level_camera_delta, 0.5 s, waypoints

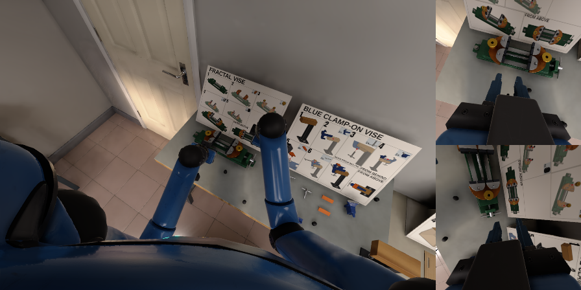R 164 613 422, 6 90 43, 44 -41 80, 34. L -37 685 410, 20 79 58, 91 7 -42, 30. Base. Camera 1716, 0 84 54, 100 0 0

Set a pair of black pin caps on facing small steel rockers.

R647501445505598560500 L569578456497513492500 B500500500
